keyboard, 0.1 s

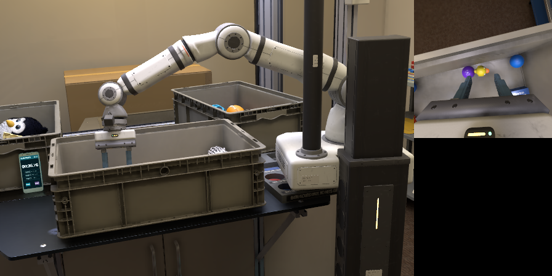R -273 476 1299, 4 94 -34, -99 -1 -13, 52. Base. Camera 626, -1 28 96, 100 5 0

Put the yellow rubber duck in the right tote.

> f14 s1
